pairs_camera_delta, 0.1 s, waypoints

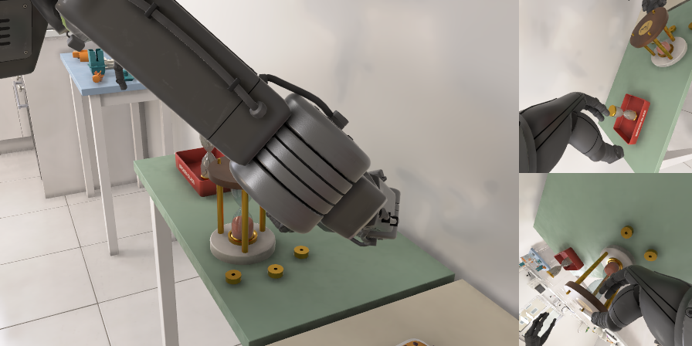R 20 23 858, -70 -56 43, -21 75 63, 30, tips 12 17 104, 20 59 105, 6 60 106, -8 34 49, -19 35 44. L -241 -178 1053, -4 73 69, -100 3 -9, 50, tips 13 -7 105, 20 -71 106, 5 -70 105, -8 -34 56, -18 -32 50. Base. Camera 533, 1 -91 -42

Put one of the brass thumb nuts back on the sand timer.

R: position x=+9 y=+13 z=-5 rotation rx=+3.2 ry=-1.5 rz=-13.5 grip=+17 thumb thumb_x=+0 thumb_y=-8 thumb_z=+0 index index_x=+0 index_y=+9 index_z=+0 middle middle_x=+0 middle_y=+9 middle_z=+0 ring ring_x=+0 ring_y=+0 ring_z=+3 little little_x=+1 little_y=-1 little_z=+3 | L: position x=+0 y=+0 z=+1 rotation rx=-0.2 ry=+0.2 rz=+0.2 grip=+1 thumb thumb_x=+0 thumb_y=+0 thumb_z=+0 index index_x=+0 index_y=+1 index_z=+0 middle middle_x=+0 middle_y=+1 middle_z=+0 ring ring_x=+0 ring_y=+0 ring_z=+0 little little_x=+0 little_y=+0 little_z=+0 | base forward=+1 left=+0 turn_left=+0.0
